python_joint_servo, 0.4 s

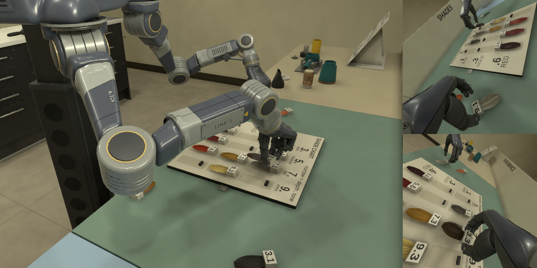R joints 47 65 -85 91 75 -60 -17, 513 -108 69, 0 0 -100, 55 84 0, 27, tips 15 25 124, 24 67 125, 7 67 125, -10 42 56, -22 42 51. L joints 67 43 -53 82 69 -92 -62, 470 337 45, 0 -1 -100, -54 84 0, 46, tips 15 -16 124, 24 -77 125, 6 -77 126, -10 -41 66, -22 -39 59. Torso joints 550. Base. Camera 445 -825 524, -14 87 -48, 99 16 -2
right.servo_j([0.822, 1.136, -1.478, 1.590, 1.312, -1.042, -0.303])
right.gripper.move(0.027)
right.move_thumb(0.015, 0.025, 0.124)
right.move_index(0.024, 0.067, 0.125)
right.move_middle(0.007, 0.067, 0.125)
right.move_ring(-0.010, 0.042, 0.056)
right.move_little(-0.022, 0.042, 0.051)
left.servo_j([1.171, 0.758, -0.918, 1.429, 1.213, -1.609, -1.090])
left.gripper.move(0.046)
left.move_thumb(0.015, -0.016, 0.124)
left.move_index(0.024, -0.077, 0.125)
left.move_middle(0.006, -0.077, 0.126)
left.move_ring(-0.010, -0.041, 0.066)
left.move_little(-0.022, -0.039, 0.059)
torso.move(0.550)
base.move(0.000, 0.000, 0.000)

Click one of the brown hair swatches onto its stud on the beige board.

right.servo_j([0.482, 1.155, -1.468, 1.513, 1.242, -1.001, -0.163])
right.gripper.move(0.012)
right.move_thumb(0.017, 0.045, 0.119)
right.move_index(0.023, 0.057, 0.122)
right.move_middle(0.006, 0.058, 0.122)
right.move_ring(-0.010, 0.044, 0.055)
left.servo_j([1.173, 0.757, -0.921, 1.399, 1.215, -1.604, -1.134])
left.move_index(0.023, -0.078, 0.125)
left.move_middle(0.007, -0.078, 0.126)
left.move_little(-0.021, -0.040, 0.059)
